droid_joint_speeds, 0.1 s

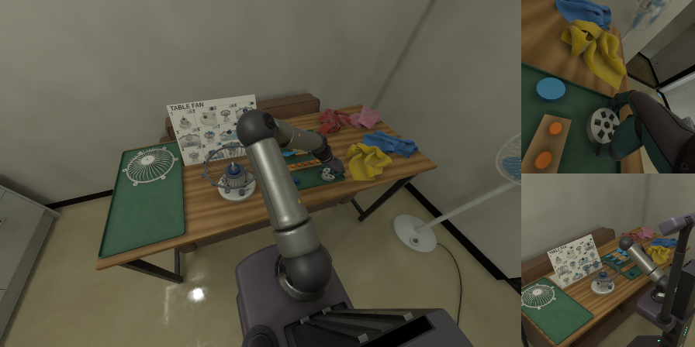R joints -7 58 -55 100 14 33 71, 420 -351 27, 0 0 -100, -35 -93 0, 62, tips 15 9 124, 24 86 125, 7 86 126, -9 40 61, -21 40 55. Torso joints 628. Base. Camera 15 130 706, 59 -18 -79, -30 -95 0

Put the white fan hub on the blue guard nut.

[-0.36, -0.67, -0.10, 0.45, -0.36, -0.38, -0.61, 0.51, 0.000, 0.000, 0.000, 0.000, 0.000, 0.000, 0.000, 0.000, 0.000, 0.000, -0.001, -0.016, -0.002, 0.003, -0.014, 0.000, 0.000, 0.000, 0.00]
